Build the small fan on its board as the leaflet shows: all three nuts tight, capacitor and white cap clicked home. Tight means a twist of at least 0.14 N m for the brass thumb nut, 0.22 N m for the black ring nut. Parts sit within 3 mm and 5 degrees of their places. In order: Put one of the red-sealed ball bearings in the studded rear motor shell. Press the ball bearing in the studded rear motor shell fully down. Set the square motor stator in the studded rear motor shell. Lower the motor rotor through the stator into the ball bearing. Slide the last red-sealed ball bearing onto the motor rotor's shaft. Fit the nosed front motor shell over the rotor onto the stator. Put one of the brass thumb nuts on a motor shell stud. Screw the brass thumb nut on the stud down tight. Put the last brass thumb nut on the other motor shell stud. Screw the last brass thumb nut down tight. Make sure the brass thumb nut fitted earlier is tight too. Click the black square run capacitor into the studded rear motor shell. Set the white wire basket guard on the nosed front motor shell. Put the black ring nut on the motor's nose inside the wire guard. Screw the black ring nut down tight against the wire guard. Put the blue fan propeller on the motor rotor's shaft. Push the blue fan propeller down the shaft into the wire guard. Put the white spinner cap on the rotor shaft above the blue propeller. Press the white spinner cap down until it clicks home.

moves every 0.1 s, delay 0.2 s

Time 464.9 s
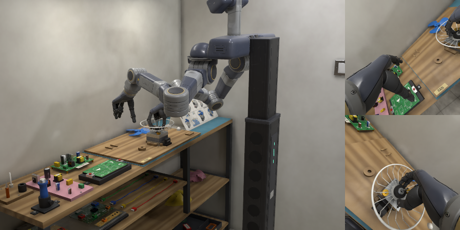C514 R478634739500600500405500532044t510517624i525576625m506576626r491540558l478540553e556610783 L445606675500600501571500429096t515512623i524394624m506394625r490460566l479461559e503569591

R501500500500496500500i499500500r500500502
R502499501500486500500t501501500m500499500r500500502
R502499501500474500500
R501499501500468501500r500500502l500500501e513492520
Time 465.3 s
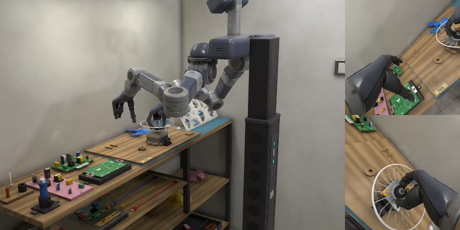C514 R478634739501600500404501526044t514517625i524576625m506577626r491540563l478539558e557610783 L445606675500600501571500429096t515512623i524394624m506394625r490460566l479461559e503569591

R501499501499467501500r500500502
R501499501499477500500
R501499500500491500500
hold
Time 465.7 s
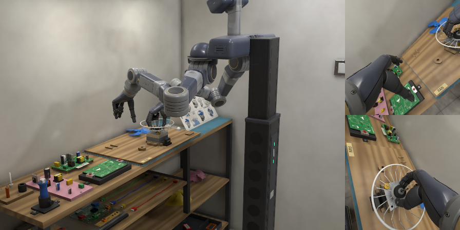C514 R478634740500600500402500478043t514518625i524576625m506576626r491540565l478539559e562606792 L445606676500600500571500429096t515512623i524394624m506394625r490460566l479461559e503569591

hold
R502500500t501505500i500495500m500494500
hold
Rt500505500i500495500m500494500
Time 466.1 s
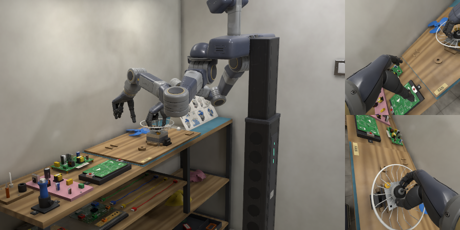C514 R478634739500600500403500477042t514518625i524576625m506575626r491540565l478539559e562606792 L445606675500600501571500429096t515512623i524394624m506394625r490460566l479461559e503569591

Ri500498500m500497499
Rt501514497i499494499m500492497r499500499l501501499
Rt502524493i499489497m500488495r500500497l501501497
R502500501500503500500t503529491i498486496m500485494r500500497
R502499500500512500500t502527491r500500497l501500497
R501499500500520500500t503528491i498485496m499483494r500500497
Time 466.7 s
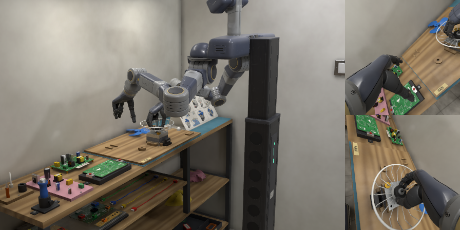C514 R478634739500600500402500479034t515523624i524571625m507572625r490540563l479540557e562606792 L445606675500600501571500429096t515512623i524394624m506394625r490460566l479461559e503569591

R501499501500524500500l500500498
R501499502500525500500t508528491r500500497l500500498e490504488
R501499502500525500500
R502499503501522500500t514528492i497487497r500501497l500501498
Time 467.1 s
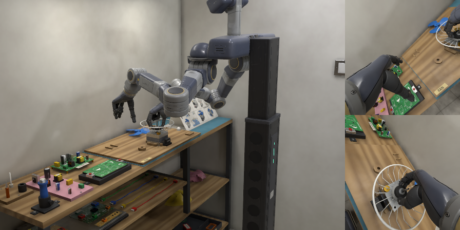C514 R478634739500600499400500507032t508524624i525570625m506573625r490540560l479540555e561609787 L445606675500600501571500429096t515512623i524394624m506394625r490460566l479461559e503569591

R502499503501513500500
Rt518526492i496488497l500501498
R502499504500503500500t519525493i496490497m499485495r499501499
Rt519523494m499486496l500501499
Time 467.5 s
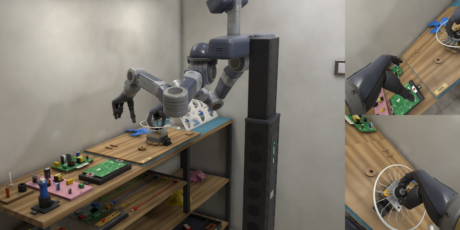C514 R478634738500600499405500530032t506524623i526569625m507573625r491541557l479541552e557610783 L445606675500600501571500429096t515512623i524394624m506394625r490460566l479461559e503569591

Rt518522494i496491498m499485496r499502499
Rt511515497i497494498m499490497r500501500
Rt502504499i499498499m500497499r500499500
Rt497500500i501499500m500502500l500499500
